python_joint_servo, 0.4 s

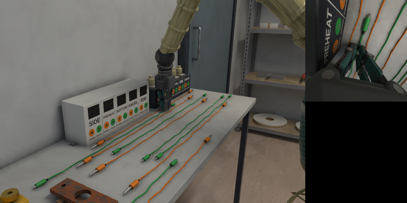R joints 135 -12 -22 111 41 -36 64, 690 -328 25, -1 -2 -100, -96 29 0, 11. Torso joints 541. Camera 423 799 433, 26 -91 -32, -96 -28 -1
arm.servo_j([2.358, -0.216, -0.386, 1.931, 0.713, -0.627, 1.110])
arm.gripper.move(0.011)
torso.move(0.541)

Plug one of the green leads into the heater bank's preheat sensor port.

arm.servo_j([2.348, -0.209, -0.381, 1.932, 0.716, -0.613, 1.105])
arm.gripper.move(0.028)
